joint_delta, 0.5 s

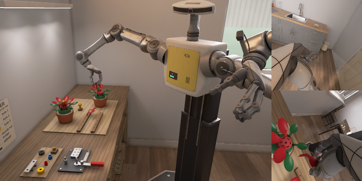R joints 49 103 -98 68 -44 90 -27, 311 -671 239, 21 30 -93, -92 38 -9, 14, tips 15 31 136, 26 75 136, 6 48 125, -11 67 132. L joints 1 75 49 130 -114 100 -72, 457 450 548, 68 -37 -63, -37 -92 13, 104, tips 9 10 133, 25 -112 135, 6 -113 135, -11 -113 131. Torso joints 832. Base. Camera 986 729 785, -56 -74 -37, -80 60 2

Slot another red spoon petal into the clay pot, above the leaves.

R449520476465587487488486t501507499i499497500r500498499 L500500499500499500500500 B500500500
